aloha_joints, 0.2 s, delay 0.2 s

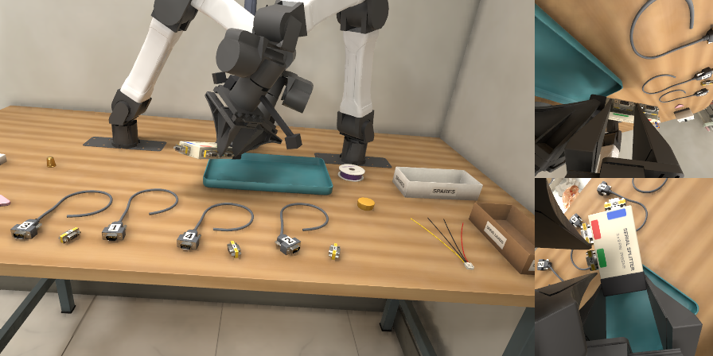R joints 80 29 92 75 123 -52, 234 -17 82, 50 -32 -80, -65 -75 -11, 63. L joints 47 12 99 53 62 -85, 298 -11 97, -17 -50 -85, 72 -65 24, 38. Camera 988 41 375, -90 4 -43, 0 100 8
[0.816, 0.206, 1.724, 0.927, 1.091, -1.480, 0.51, 1.399, 0.501, 1.602, 1.316, 2.153, -0.910, 0.85]

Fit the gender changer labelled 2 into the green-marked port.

[0.723, 0.240, 1.658, 1.011, 1.059, -1.582, 0.51, 1.399, 0.501, 1.602, 1.316, 2.153, -0.910, 0.71]
